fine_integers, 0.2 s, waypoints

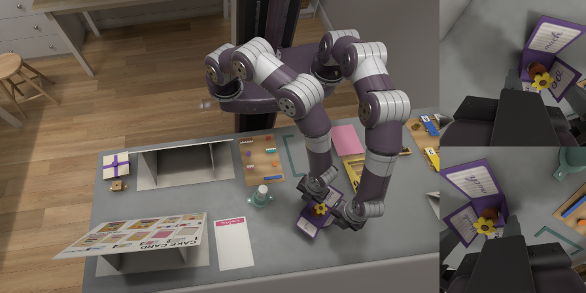R 439 55 64, 3 3 -100, -75 -65 -4, 0. L 535 135 64, -3 -2 -100, -76 -65 4, 0. Base. Camera 668 -259 1005, -47 2 -88, 14 99 -5
43892,5544,6440,-28195,12863,-215,0,53504,13451,6408,28248,-12956,-358,0,0,0,0

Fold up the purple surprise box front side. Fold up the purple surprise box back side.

40536,2514,4918,-28231,12879,-165,78,56892,16329,4914,28323,-12998,-288,0,45,35,-1
